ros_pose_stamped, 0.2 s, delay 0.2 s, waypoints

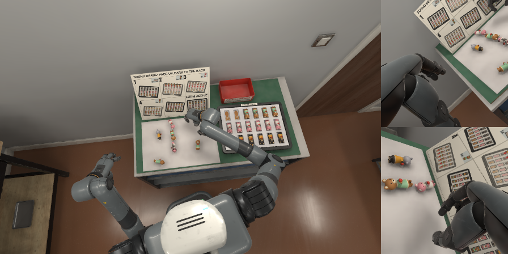R 551 -200 966, 1 0 -100, 86 50 1, 17, tips 17 23 124, 26 69 125, 6 44 75, -13 40 67. L 419 249 1111, 0 -1 -100, -89 45 0, 96, tips 17 13 122, 29 -106 123, 6 -107 125, -18 -107 121. Base. Camera 129 -19 2093, 33 -13 -93, -39 -92 -1
right_pose: {position: {x: 0.5513, y: -0.1999, z: 0.9664}, orientation: {x: 0.498, y: 0.867, z: 0.002, w: 0.002}}
right_gripper: {position: 0.0168}
right_thumb: {thumb_x: 0.0169, thumb_y: 0.0233, thumb_z: 0.1236}
right_index: {index_x: 0.0255, index_y: 0.0692, index_z: 0.1246}
right_middle: {middle_x: 0.0056, middle_y: 0.0441, middle_z: 0.0751}
right_ring: {ring_x: -0.0131, ring_y: 0.0404, ring_z: 0.0666}
left_pose: {position: {x: 0.4192, y: 0.2489, z: 1.1114}, orientation: {x: 0.526, y: -0.850, z: 0.002, w: 0.002}}
left_gripper: {position: 0.0960}
left_thumb: {thumb_x: 0.0169, thumb_y: 0.0127, thumb_z: 0.1219}
left_index: {index_x: 0.0291, index_y: -0.1060, index_z: 0.1235}
left_middle: {middle_x: 0.0056, middle_y: -0.1069, middle_z: 0.1246}
left_ring: {ring_x: -0.0180, ring_y: -0.1070, ring_z: 0.1210}
base: {forward: 0.0000, left: 0.0000, turn_left: 0.000}

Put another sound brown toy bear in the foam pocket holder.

right_pose: {position: {x: 0.5633, y: -0.1448, z: 0.9634}, orientation: {x: 0.290, y: 0.957, z: 0.005, w: -0.001}}
right_thumb: {thumb_x: 0.0164, thumb_y: 0.0225, thumb_z: 0.1235}
right_index: {index_x: 0.0257, index_y: 0.0688, index_z: 0.1249}
right_middle: {middle_x: 0.0056, middle_y: 0.0441, middle_z: 0.0748}
right_ring: {ring_x: -0.0131, ring_y: 0.0402, ring_z: 0.0672}
left_pose: {position: {x: 0.4201, y: 0.2485, z: 1.1116}, orientation: {x: 0.533, y: -0.846, z: 0.001, w: 0.000}}
base: {forward: 0.0003, left: -0.0001, turn_left: 0.000}
